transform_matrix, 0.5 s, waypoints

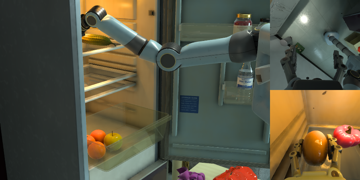R 773 -579 495, 74 -56 -38, -61 -79 0, 70. L 355 585 619, 0 0 -100, 0 -100 0, 104. Camera 595 880 700, -10 -95 -30, -99 10 0
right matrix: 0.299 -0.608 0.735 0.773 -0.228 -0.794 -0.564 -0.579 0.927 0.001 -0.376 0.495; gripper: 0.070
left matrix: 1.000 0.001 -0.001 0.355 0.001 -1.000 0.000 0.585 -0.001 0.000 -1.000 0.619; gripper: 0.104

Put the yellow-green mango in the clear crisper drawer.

right matrix: 0.297 -0.611 0.733 0.768 -0.229 -0.791 -0.567 -0.577 0.927 0.001 -0.375 0.499; gripper: 0.067
left matrix: 1.000 0.001 -0.001 0.354 0.001 -1.000 -0.001 0.586 -0.001 0.001 -1.000 0.619
